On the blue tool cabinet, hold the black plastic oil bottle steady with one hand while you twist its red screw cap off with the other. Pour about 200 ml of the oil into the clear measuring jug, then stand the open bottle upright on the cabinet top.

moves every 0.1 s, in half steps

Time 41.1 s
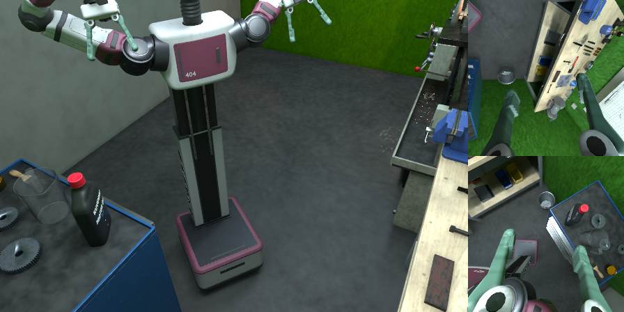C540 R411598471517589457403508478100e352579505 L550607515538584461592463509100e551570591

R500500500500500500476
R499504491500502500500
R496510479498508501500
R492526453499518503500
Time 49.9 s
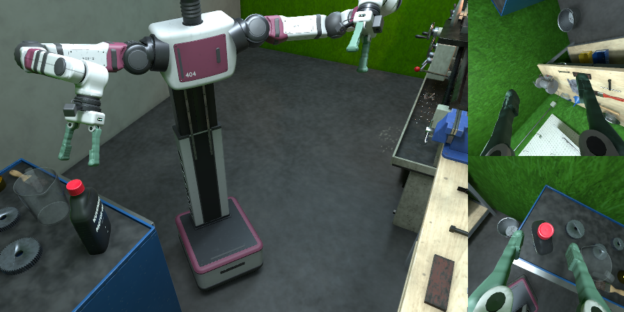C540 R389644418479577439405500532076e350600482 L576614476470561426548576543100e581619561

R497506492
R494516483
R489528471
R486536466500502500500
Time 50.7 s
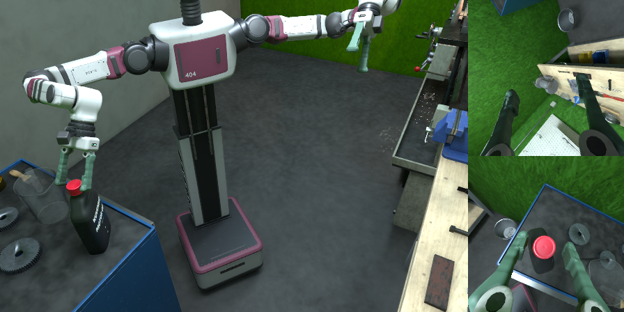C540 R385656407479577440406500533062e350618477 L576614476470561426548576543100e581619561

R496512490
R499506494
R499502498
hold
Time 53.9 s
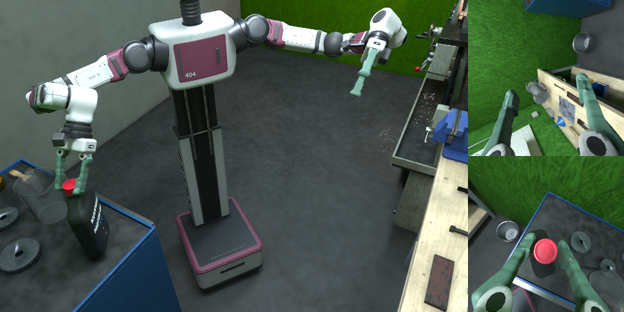C540 R389650398481577439405500530037e355625470 L577630466452550428502583556100e580633551

R539468442498482501500 L484588456524484568500
R547480435498474501500 L472592459525486567500
R554490431497468499500 L461592461528488563500
R555492430497464499500 L453594463531492561500
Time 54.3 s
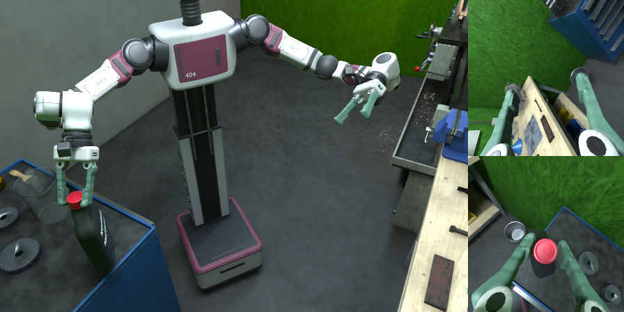C540 R399647383494577437400500510037e367632460 L569651456437536431458558569100e573649541

R558492431497464499500 L444592467533494560500
R560492434497464499500 L434588470532496558500
R567492456497464499500 L428584475532498555500
R572490483497464499500 L426574480532500548500
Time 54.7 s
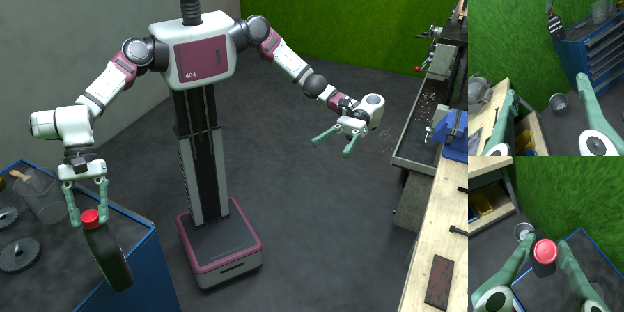C540 R414647370511577437402500482037e381633451 L554671448425522437439515578100e561662532

R583488516497464499500 L444550490523500533500
R590486543497464499500 L467528500512500519500
R594488557499464498500 L486512504505500508500
R596488560501464497500
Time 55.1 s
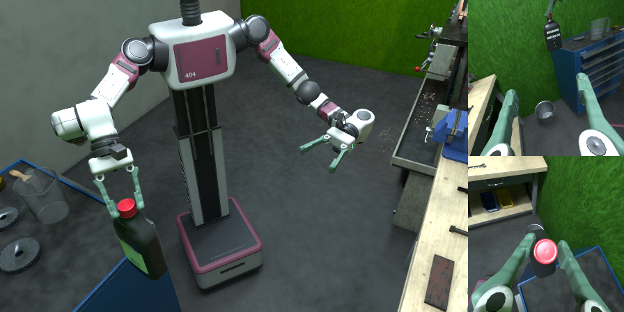C540 R434646378528576442410500456037e387636449 L547677447423517439438500579100e555667529

R597490557502466499500
R598490555500466500500
R595492554500464500500
R593490555500464500500
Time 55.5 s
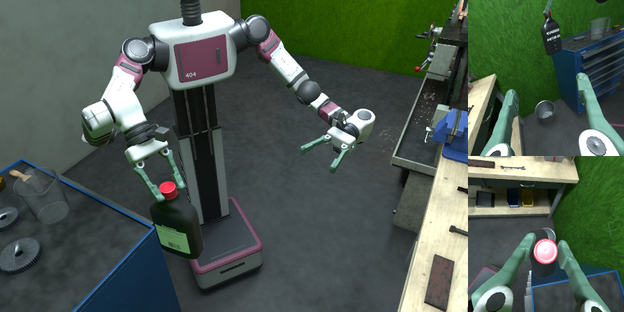C540 R455645389543577452426499433037e396640448 L548677447423517439438500578100e555666529

R593490558500466500500
R594490559501464497500 L500498504
R594490557501464497500
R593492555500466500500
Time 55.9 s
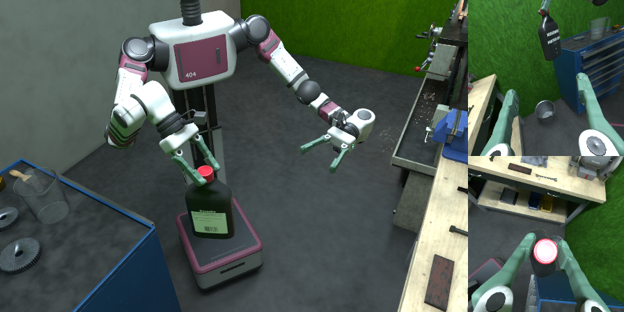C540 R477644401554576465446500416037e410643447 L548677447423517439438500579100e555666529

R592490556500466500500
R593490558500464500500
R592490556499464498500
R590490557499466498500
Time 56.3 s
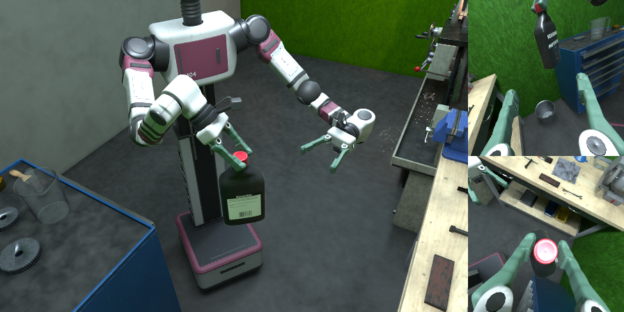C540 R498643413562576481471500404037e427643448 L548677447423517439438500578100e555666529

R590490557500466500500
R590490557500466500500
R589490555499466498500
R588490554499466498500
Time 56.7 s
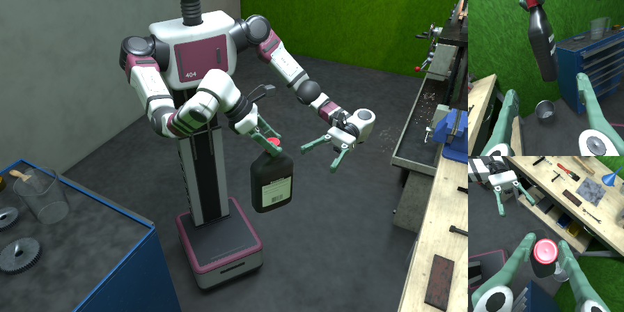C540 R519642425564577498497500400037e442639452 L548677447423517439438500578100e555666529

R580490549500470500500
R566492541500476500500
R539492528499484498500
R515492512501492497500
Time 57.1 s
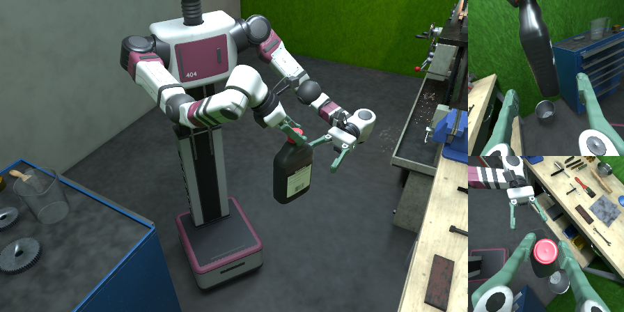C540 R532642433564577509514500401037e453631455 L548677447423517439438500578100e555666529

R499494503
hold
R496494500
L499498503
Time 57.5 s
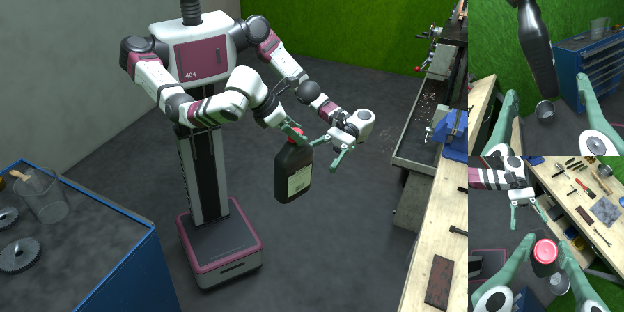C540 R532642433564576509514500401037e453631455 L548677447423517439438500579100e555666529

hold
hold
L498498504
R494496501 L499496506
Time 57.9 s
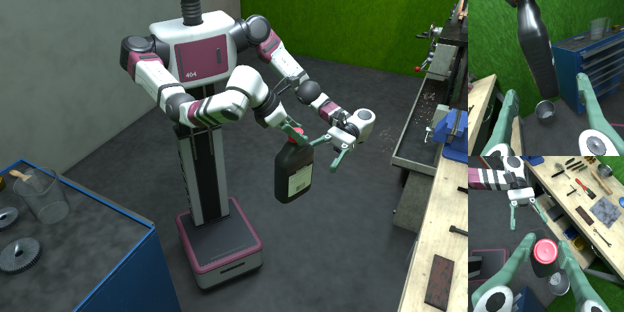C540 R532642433564576509514500401037e453630455 L548677447423517439438500579100e555666529

hold
L498498504
R498494504
hold
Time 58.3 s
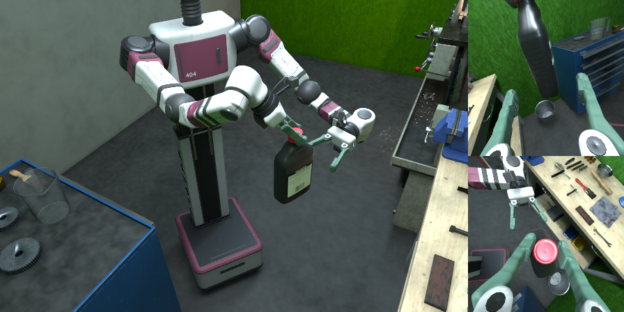C540 R532642433564576509514500401037e453631455 L548676448423517439438500578100e555667530

L496498500
L491498496
L481500488
L466504476501500497500
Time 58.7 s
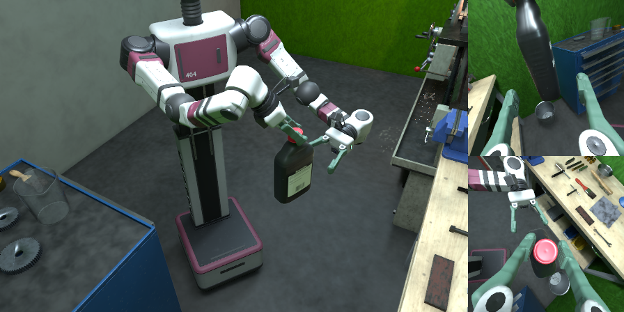C540 R532642433564576509514500401037e453631455 L545677445423517439438500578100e554667529

L455508469
L450510465
L450508465500498500480
L454508468
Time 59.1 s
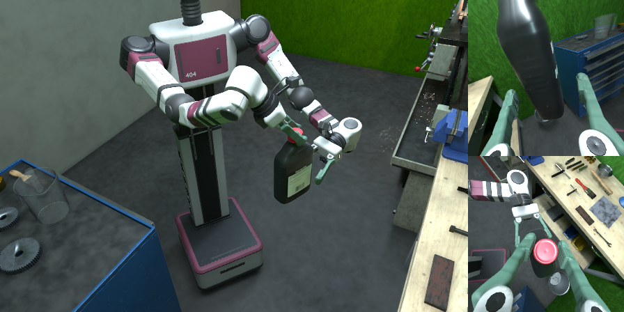C540 R531642433564576509514500401037e453631455 L534679437423518439438500578100e549669524

L459506472
L467506478
L476504484
L485502491
